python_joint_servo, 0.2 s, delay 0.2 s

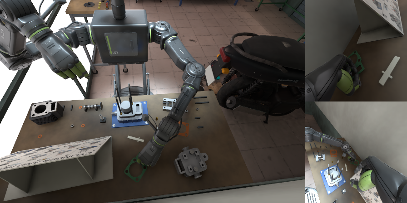R joints 101 37 -49 97 98 -97 36, 429 -103 1141, -14 21 -97, 82 57 0, 11, tips 15 28 124, 16 64 126, 6 43 74, -10 40 66, -21 39 59. L joints 83 26 -88 62 95 -46 -11, 649 89 802, 1 -7 -100, -73 69 -5, 0, tips 19 -36 106, 20 -53 108, 7 -44 68, -10 -41 60, -22 -40 55. Torso joints 293. Base. Camera 797 87 1498, -55 8 -83, 9 100 3
right.servo_j([1.768, 0.654, -0.859, 1.692, 1.719, -1.687, 0.626])
right.gripper.move(0.011)
right.move_thumb(0.015, 0.028, 0.124)
right.move_index(0.016, 0.064, 0.126)
right.move_middle(0.006, 0.043, 0.074)
right.move_ring(-0.010, 0.040, 0.066)
right.move_little(-0.021, 0.039, 0.059)
left.servo_j([1.447, 0.454, -1.542, 1.078, 1.650, -0.809, -0.188])
left.gripper.move(0.000)
left.move_thumb(0.019, -0.036, 0.106)
left.move_index(0.020, -0.053, 0.108)
left.move_middle(0.007, -0.044, 0.068)
left.move_ring(-0.010, -0.041, 0.060)
left.move_little(-0.022, -0.040, 0.055)
torso.move(0.293)
base.move(0.000, 0.000, 0.000)

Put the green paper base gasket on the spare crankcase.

right.move_index(0.015, 0.065, 0.126)
left.servo_j([1.399, 0.394, -1.395, 0.842, 1.857, -1.011, -0.733])
left.move_thumb(0.019, -0.039, 0.104)
left.move_index(0.020, -0.050, 0.106)
left.move_little(-0.021, -0.041, 0.054)
